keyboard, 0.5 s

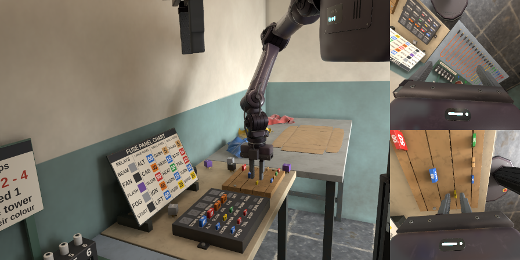R 207 445 1058, 0 100 0, 88 0 -48, 23. L -5 -17 536, 0 100 0, 16 0 -99, 110. Base. Camera 498, -1 24 97, 100 5 0

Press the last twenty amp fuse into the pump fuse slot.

R> f17 s1 x23
